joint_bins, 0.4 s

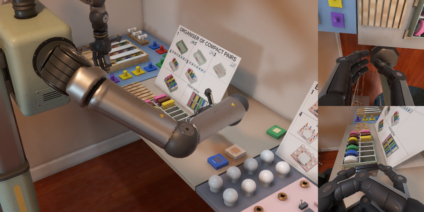R joints 46 47 -53 77 -62 26 111, 577 -154 105, 8 85 -53, 100 -6 5, 51, tips 0 -44 138, 23 -44 48, 0 24 149, -23 -45 45. L joints 116 59 -125 129 -72 2 -113, 405 291 167, 0 0 -100, 1 -100 0, 10, tips 0 15 145, 23 -13 147, 0 -13 147, -23 -13 146. Torso joints 776. Base. Camera -232 -1212 1020, 43 72 -55, 85 -53 -3

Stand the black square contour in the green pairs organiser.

118 113 130 151 151 98 151 73 128 128 128 128 128 128 128 128 128 128 128 128 128 128 128 128 128 128 128 20 128 128 128 128 128 128 128 128 128 128 128 128 129 128 128 128
